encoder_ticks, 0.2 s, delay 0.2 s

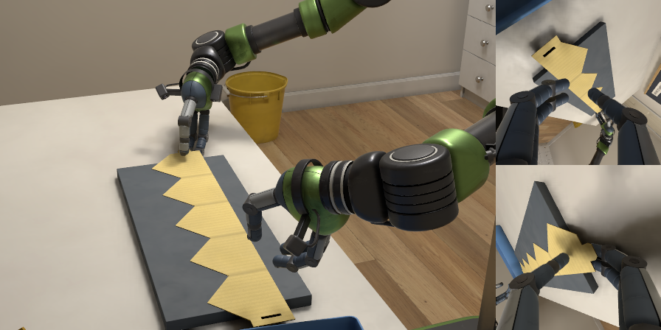R joints 23 13 56 84 -78 70, 578 -218 28, 34 55 -77, -40 -65 -64, 26, tips 0 -22 145, 12 21 147, -12 21 147. L joints 26 12 76 75 -75 107, 593 267 116, 25 -55 -80, 69 -48 54, 26, tips 0 22 146, 12 -21 146, -12 -21 146. Torso joints 728. Base. Camera 877 1019 622, -29 -85 -44, -95 32 0
2309,2195,2683,3002,1157,2846,26,0,-22,145,12,21,147,-12,21,147,2349,2183,2908,2900,1192,3265,26,0,22,146,12,-21,146,-12,-21,146,728,0,0,2048

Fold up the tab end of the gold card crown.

2300,2197,2681,3005,1165,2846,22,0,-18,145,12,17,147,-12,17,147,2349,2183,2907,2900,1192,3265,27,0,23,146,12,-22,147,-12,-22,147,728,0,0,2048
